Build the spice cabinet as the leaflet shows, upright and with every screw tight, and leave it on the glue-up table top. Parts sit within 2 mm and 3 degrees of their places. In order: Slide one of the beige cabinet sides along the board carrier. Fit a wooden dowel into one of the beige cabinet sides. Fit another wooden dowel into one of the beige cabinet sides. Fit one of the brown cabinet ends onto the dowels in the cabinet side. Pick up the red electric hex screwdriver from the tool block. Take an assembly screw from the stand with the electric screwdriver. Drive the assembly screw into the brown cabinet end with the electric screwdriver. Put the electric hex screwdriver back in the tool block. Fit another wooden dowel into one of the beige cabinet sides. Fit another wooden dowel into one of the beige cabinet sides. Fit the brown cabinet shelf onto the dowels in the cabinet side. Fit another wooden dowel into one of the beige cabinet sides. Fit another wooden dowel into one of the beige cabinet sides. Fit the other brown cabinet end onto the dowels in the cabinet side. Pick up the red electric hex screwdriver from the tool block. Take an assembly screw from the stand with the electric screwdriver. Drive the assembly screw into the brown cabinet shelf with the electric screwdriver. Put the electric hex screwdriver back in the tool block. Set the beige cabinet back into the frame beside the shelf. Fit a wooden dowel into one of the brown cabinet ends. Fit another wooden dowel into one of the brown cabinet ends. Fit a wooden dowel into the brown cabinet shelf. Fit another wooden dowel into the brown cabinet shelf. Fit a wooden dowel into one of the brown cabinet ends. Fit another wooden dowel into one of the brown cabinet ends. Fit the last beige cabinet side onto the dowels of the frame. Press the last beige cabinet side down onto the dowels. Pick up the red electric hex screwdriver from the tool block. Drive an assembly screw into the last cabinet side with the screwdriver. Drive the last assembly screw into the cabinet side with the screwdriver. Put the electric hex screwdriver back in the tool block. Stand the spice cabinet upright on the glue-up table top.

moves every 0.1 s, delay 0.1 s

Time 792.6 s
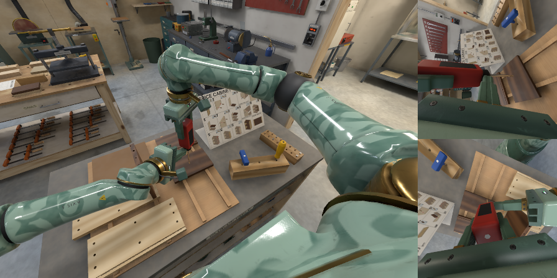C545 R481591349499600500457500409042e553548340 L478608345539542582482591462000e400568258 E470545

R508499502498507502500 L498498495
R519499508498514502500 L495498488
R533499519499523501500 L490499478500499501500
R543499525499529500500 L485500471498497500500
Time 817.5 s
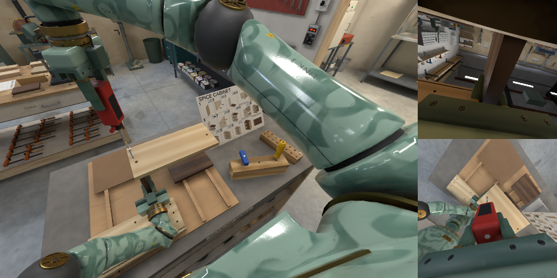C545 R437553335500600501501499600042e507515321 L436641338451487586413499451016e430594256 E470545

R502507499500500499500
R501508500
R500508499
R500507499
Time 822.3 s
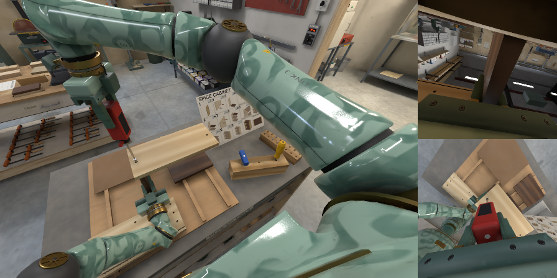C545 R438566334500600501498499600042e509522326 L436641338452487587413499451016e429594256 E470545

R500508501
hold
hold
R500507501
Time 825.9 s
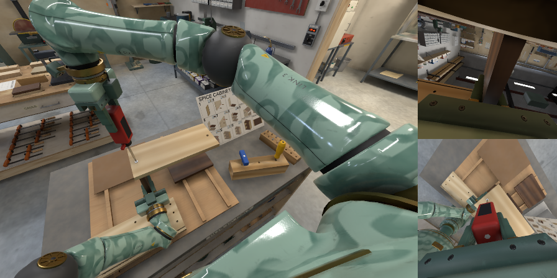C545 R438570334500600501497499600042e510524327 L436641338453487587412499452016e429593256 E470545

R501508502
hold
R500508501
R500508501 L499500501501498497500
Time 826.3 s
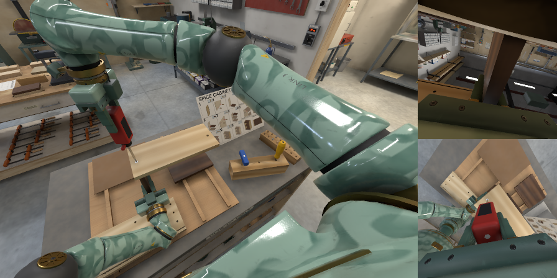C545 R438570335500600501496499600042e510525327 L436641338453487587412499452016e429593256 E470545

hold
hold
R500501502
R500492502
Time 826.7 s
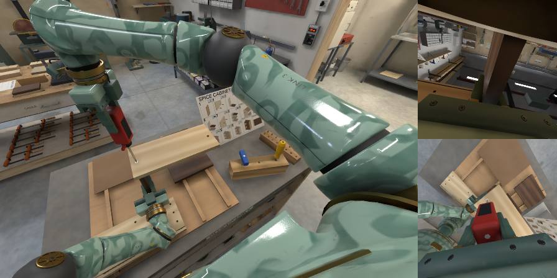C545 R438570334500600502496498600042e509525327 L436641338454487588411499454016e428593256 E470545

R500479501
R504466501
R519462503501504501500
R537475506 L501500497
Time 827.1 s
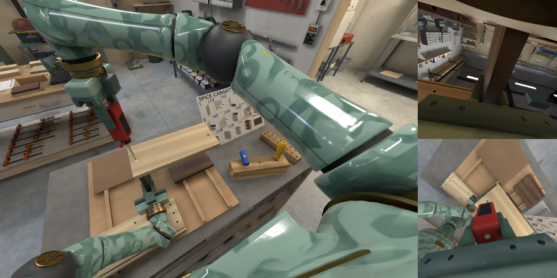C545 R438564335501600501500499600042e510521325 L436641338453487587412500452016e429593255 E470545

R548490512502498500500
R553497515502498499500
R554501513502498499500
R555501512502498499500
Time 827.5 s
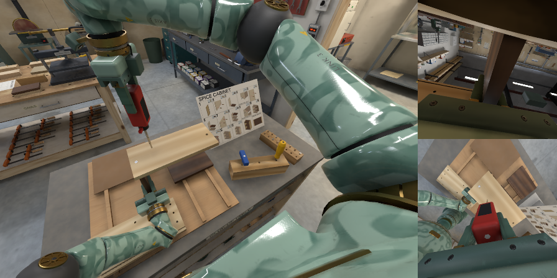C545 R459558340500600505499495600042e533516334 L436641338451487586413499451016e429594255 E470545

R555500513502498499500
R555500514502498499500
R555500514502498499500
R554500514502498499500
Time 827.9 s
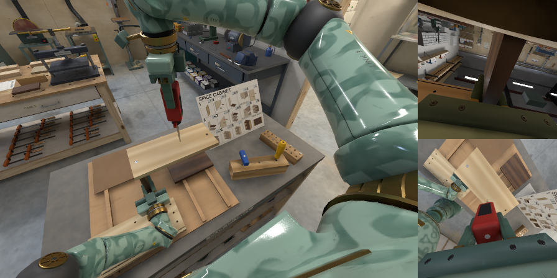C545 R479558345500600508497492600042e551517337 L436641338451487586413500451016e430594255 E470545

R554500514502498499500e548512497
R554500514502498499500e550512493
R554501514502498499500e547512490
R554502513502498499500e546513487 L499499500
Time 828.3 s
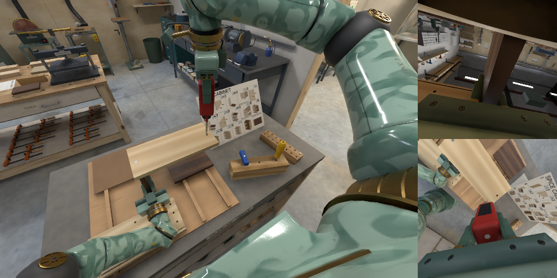C545 R504558352500599512495488599042e577521334 L436641338451487586413499451016e429594255 E470545

R555505513502498499500e545514484 L499494500
R553508513501498499500 L500488501502500496500
R552514512500498499500 L502483502507500490500
R550520510500498499500 L503484502512500482500
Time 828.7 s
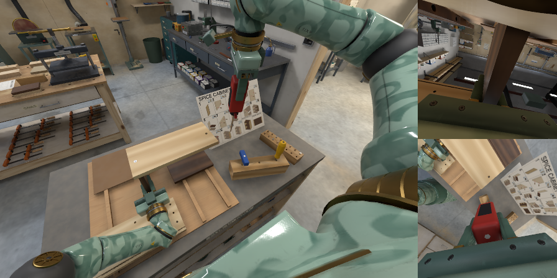C545 R527560358500599514493486599042e595528326 L436639338451489586413503451016e427592256 E470545

R546529509499498499500 L504488502514500478500
R540535508498499499500 L504492502514500476500
R533540506497499499500 L504495502514500476500
R527541504497499499500 L503496502514500478500
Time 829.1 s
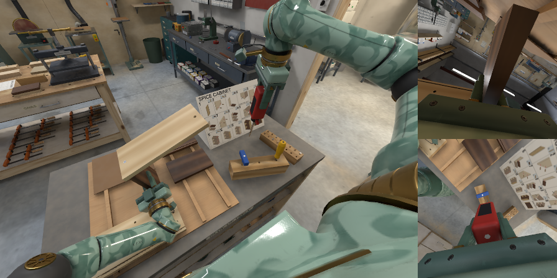C545 R545574363501599511490489599042e606536318 L437635339447490584420540455016e427594254 E470545

R517527501 L502497501509500487500
hold
hold
R499498499
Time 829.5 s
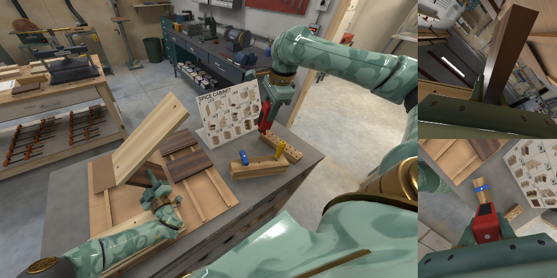C545 R551583364501600509489491599042e609538315 L438635339445491583428557459016e428595254 E470545

R501502499 L500497499502500499500
R507520501498500500500 L502497500506500491500
R513539502497500500500 L503497500510500482500e501500500
R517548503496499500500 L504497501513500477500
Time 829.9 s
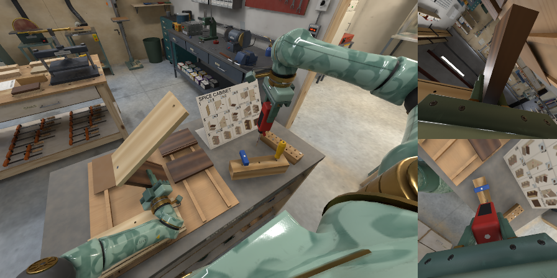C545 R553589364501600507489493599042e610539315 L438634340444491583434565462016e428595254 E470545

R518548502496499500500 L504496502513500477500
R515539501497500500500 L504496502513500478500
R511528500498500500500 L504495503513500479500
R506515500 L505496502514501478500
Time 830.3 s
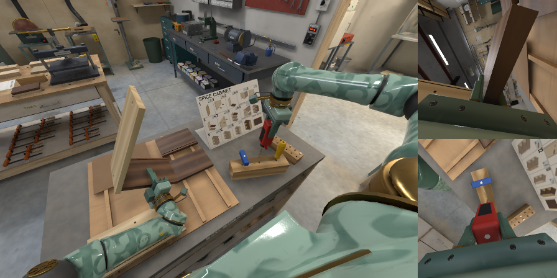C545 R559608365501600502489499599042e611542314 L440634341442496581463590478016e430596252 E470545

L505496502513501478500e501501500
L504496502513500479500e501500500
L504495503512500479500
L504496503512500479500
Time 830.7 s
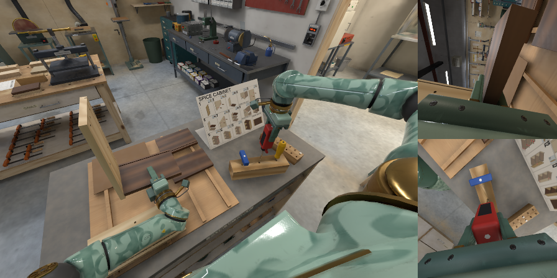C545 R560611366501600501488499599042e611542314 L442633342441501581499600498016e430597252 E470545

L504496502512500481500
L505496502512500482500
L505495503512501481500
L505495503512501480500e499500499
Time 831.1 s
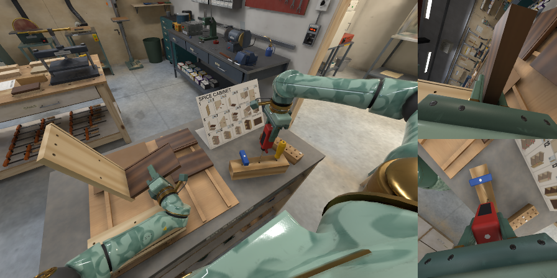C545 R560611366501600501488499599042e611542314 L443632343442505581529595515016e431599250 E470545

L505495502512500480500
L505495502512500481500
L505496502512500482500
L505496503512500481500e500501499
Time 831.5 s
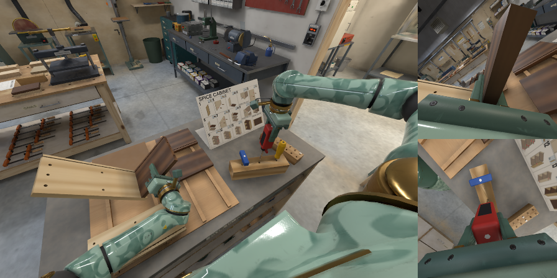C545 R560611366501600501488499599042e610542314 L446631345446509583562571533016e431600248 E470545

L506496503512500480500e500501499
L505496503512501482500e500502498
L505497502512500482500e502502497
L504498502512500481500e503502497
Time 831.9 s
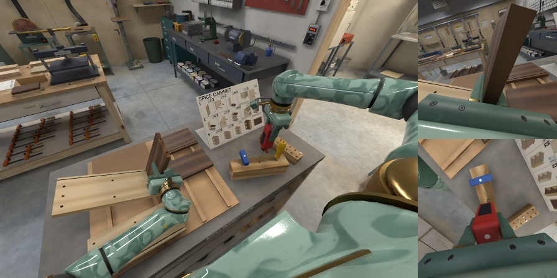C545 R560611366501600501488499599042e611542314 L448631347450511586582538543016e431601248 E470545

L505500502512500481500e504503497
L504501501510500485500e504502498
L503500500506499490500e504501499
L502498500503500496500
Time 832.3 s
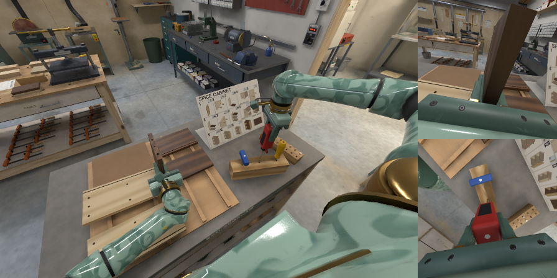C545 R560611366501600501488499599042e611542314 L450632348453511588588504547016e433602246 E470545

hold
hold
L499497499499499503500
hold
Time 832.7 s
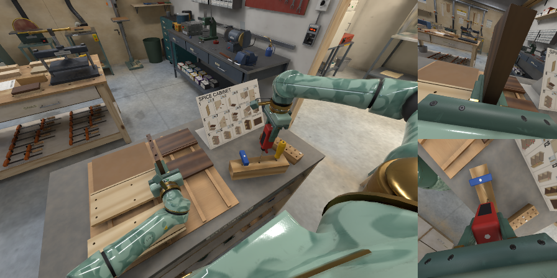C545 R560611366501600501488499599042e611542314 L450632348453511588588501547016e433602246 E470545

hold
hold
hold
R501498498
hold
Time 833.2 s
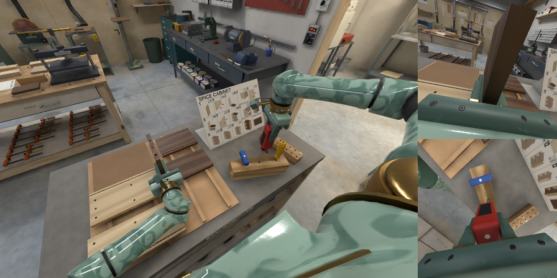C545 R560611366501600501488499599042e611542314 L450632348453511588588501547016e433602247 E470545

R500498498
hold
hold
hold
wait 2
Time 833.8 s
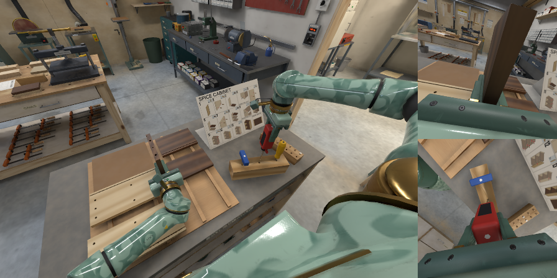C545 R560611365501600501488499599042e611542313 L450632348453511588588501547016e433602247 E470545

hold
L500499499
L501502499
L501504499
L501504499499499502500
L501503499
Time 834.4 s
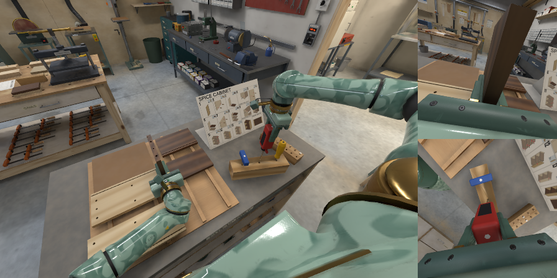C545 R560611365501600501488499599042e611542313 L450634348453511588588501547016e434602247 E470545

L501504499499499503500
L501504499499500503500
L500504499
L500504499499499502500
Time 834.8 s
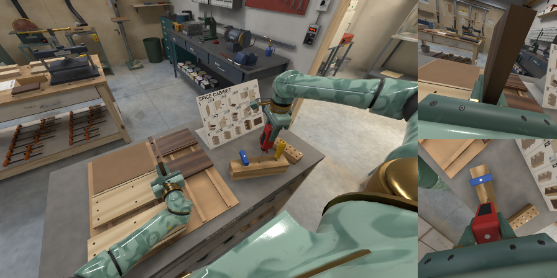C545 R560611365501600501488499599042e611542313 L450636348452512587588502548016e436602247 E470545

L501504499
L501503499
L501503499
L500504499499500502500
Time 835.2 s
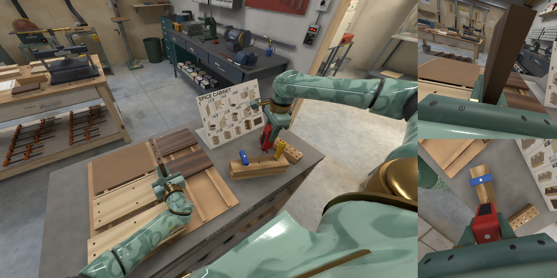C545 R560611365501600501488499599042e611542314 L450639348451512587587503549016e438602248 E470545

L500498499500500502500
L499498498500500501500
hold
hold
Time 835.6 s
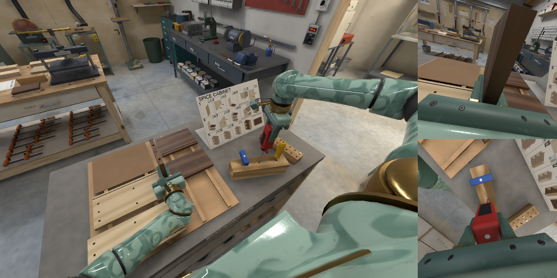C545 R560611365501600501488499599042e611542314 L450639348451512587587503549016e438602247 E470545

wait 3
L500499499
L500500500
hold
L499500499
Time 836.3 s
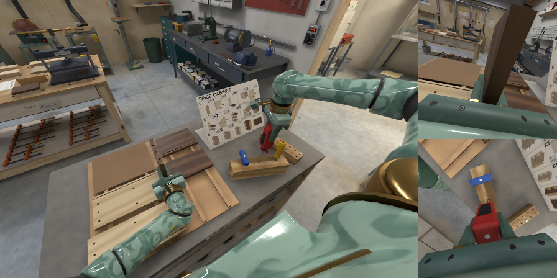C545 R560611365501600501488499599042e611542314 L451639348451512586587504549016e439602248 E470545

L499500499
hold
L500498499500500502500
hold
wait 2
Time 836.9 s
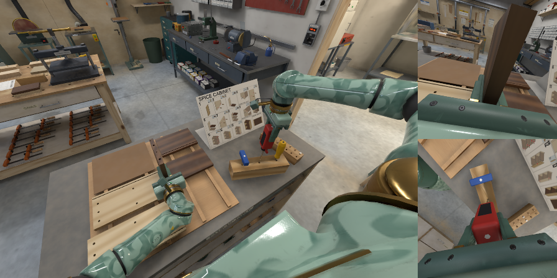C545 R560611365501600501488499599042e611542314 L451639348451512586587503549016e439602247 E470545

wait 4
L500498499499500502529
L500499499500500500500
hold
hold
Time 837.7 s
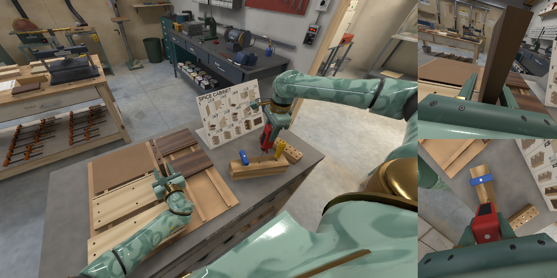C545 R560611365501600501488499599042e611542314 L450638348451512587587503549045e438602248 E470545

hold
R496496499500498500500 L502500495500500499500
R490493499500496500500 L506500488
R489493498500496499500 L510498478500500499500
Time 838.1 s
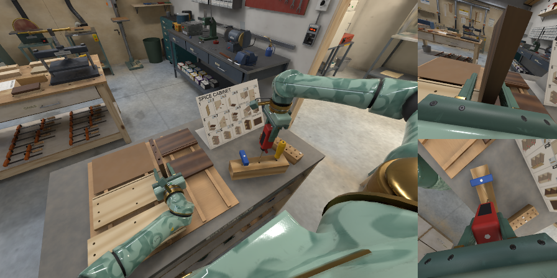C545 R559610365501600501487499599042e610542314 L451639347451512586587503549045e438603247 E470545

L515496469
L515494463499500500500
L512493460497501501500e488512473
L496493460491503502500e472507472
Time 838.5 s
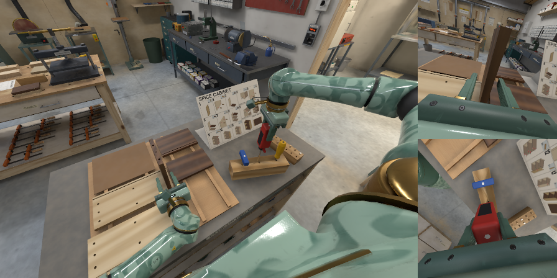C545 R557609365502600501484499599042e609543315 L457637334452514587588503548045e436608238 E470545

L475493462484505505500e455501470
L462493463479506506500e447494470
R499498500 L458492463478507507500e447488470
L458491464478508507500e449482472
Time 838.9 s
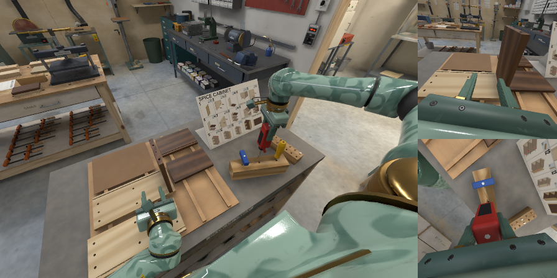C545 R557609365502600501484499599042e609543315 L445634316458535584590522536045e414607222 E470545

L457492465478508507500e451477474
L455492468478509506500e452471476
L453492471478510506500e453465478
L450492475478511506500e454457480
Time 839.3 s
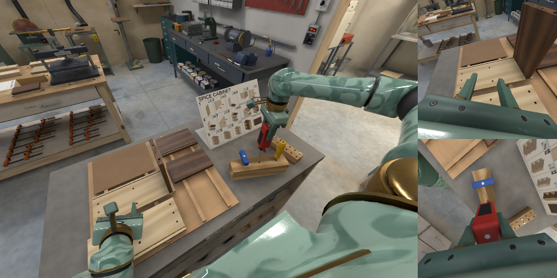C545 R557609365502600501484499599042e609543315 L426630302464557574591539514045e393595212 E470545

L449492480479511505500e458453482
L447492484480512504500e463450483
L446493487480512503500e469451484
L446492490481513502500
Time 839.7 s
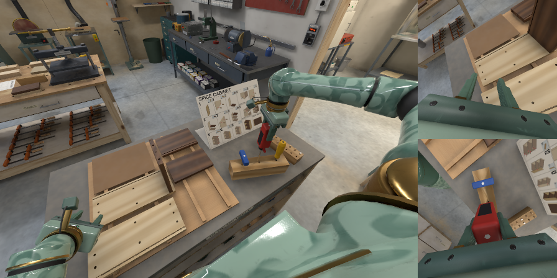C545 R557609365502600501484499599042e609542315 L406627296471573562589545489045e380580206 E470545

L445491493481513502500
L445491494482513502500
L445491494482513502500
L453492495484512501500
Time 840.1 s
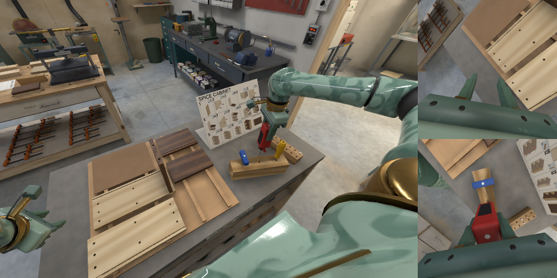C545 R557609365502600501484499599042e609542315 L383624293478587544583540462045e372563201 E470545

L464494496488509501500
L479497497493506501500
L492498498
L499499499499500500500
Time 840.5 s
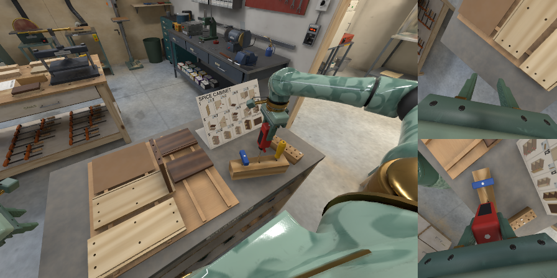C545 R557609365502600501484499599042e609542315 L370621291482593533577534446045e371558202 E470545

hold
hold
hold
R500498499
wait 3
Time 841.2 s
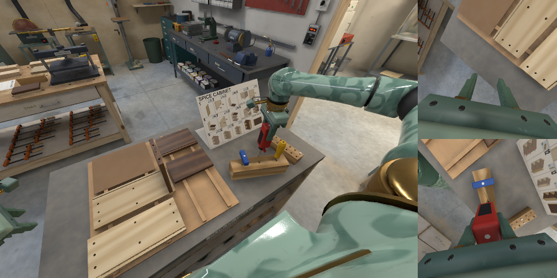C545 R557609365502600501484499599042e609542315 L370621291482593533578533447045e371558203 E470545

R503501500
R506503501500499501500
R509506502
R510507502
R506509501
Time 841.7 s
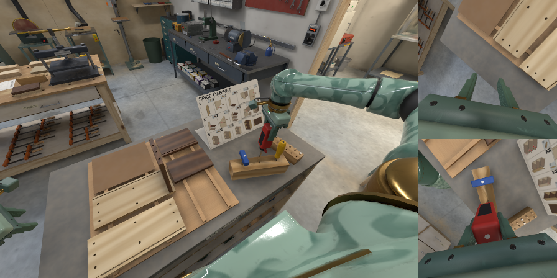C545 R560611366501600501483499599042e610543314 L370621291482593533578533447045e371558203 E470545

R502510500
R500513499
R500514500
R500512500
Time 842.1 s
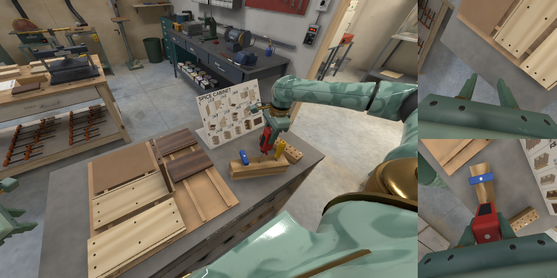C545 R561617366501600501483499599042e610544315 L370622291482593533578533447045e371558203 E470545

R500508499
R500504499
hold
hold
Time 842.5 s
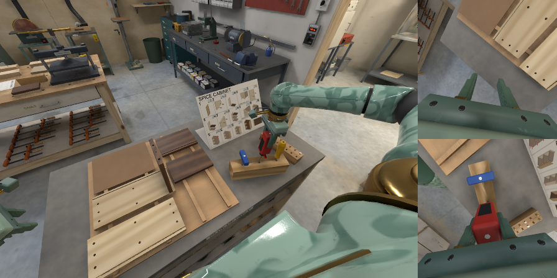C545 R561620366501600501483499599042e609545315 L370621291482593533578533447045e371558203 E470545

hold
R500506500
R500514500
R500518499
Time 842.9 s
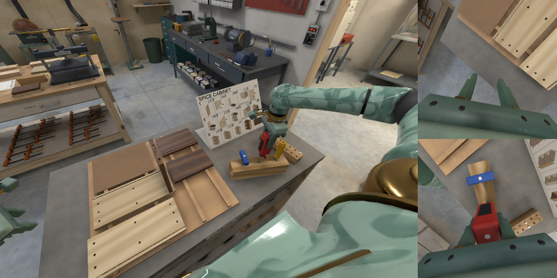C545 R561624366501600501483499599042e609546316 L370621291482593533578534447045e371558203 E470545

R501517499500500500528
R501510499
hold
hold
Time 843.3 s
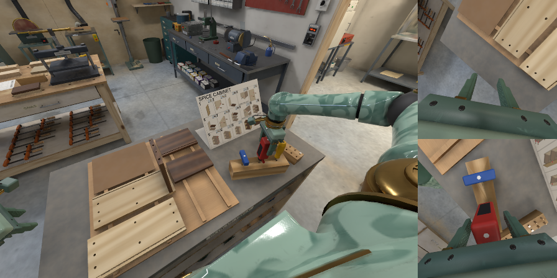C545 R561628366501600501483499599070e608547316 L370622291482593533578534447045e371558203 E470545

R500497500
R500484500
R500470500
R500462499
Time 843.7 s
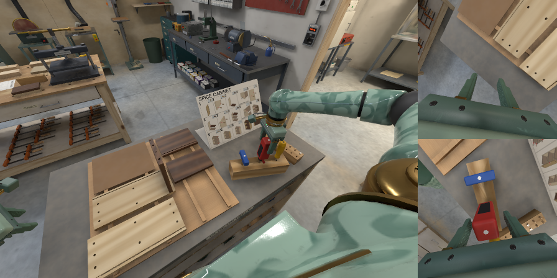C545 R561622366501600501483499599070e609545315 L370622291482593533578533447045e371558203 E470545

R499464499
R500478500
R500492500
R500499500
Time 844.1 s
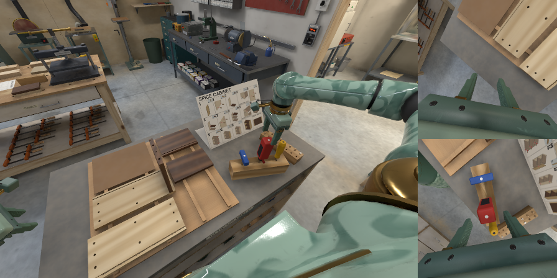C545 R561612366501600501483499599070e610543314 L370622291482593533578534447045e371558203 E470545

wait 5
R500500500
hold
hold
L500500500
L500502500
R501499500e501503500 L500506500e501509500
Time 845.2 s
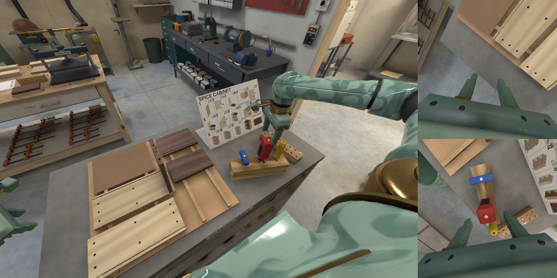C545 R561612366501600501483499599070e610543314 L370622291482593533578534447045e371558203 E470545

Re501507499 L500509500e501515499
R500499500e501510499 L500512499e500518499
Re501512499 L500514500e500518499
Re502514499 L500517499e500520499
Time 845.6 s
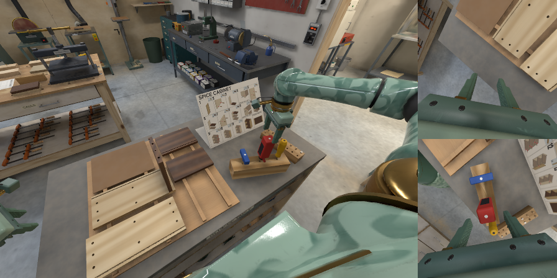C545 R561609366501600501483499599070e611542313 L370622291482593533578533447045e371559202 E470545

R500499499e502515499 L500518500e499521500
Re501517500 L500519500e499523500
Re501518500 L500520500e499524500
Re501518500 L500521499e499524499
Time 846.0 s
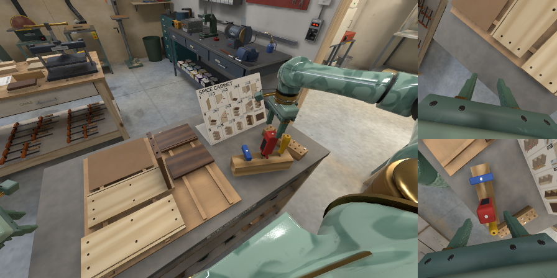C545 R562599365501600501483499599070e613541312 L371622290482593533578533447045e372562201 E470545

Re500518500 L500521499e499524500
Re500519501 L500521500e499524500
R500500500e500519501 L500520500e499523500
Re499517502 L500518500e499522500
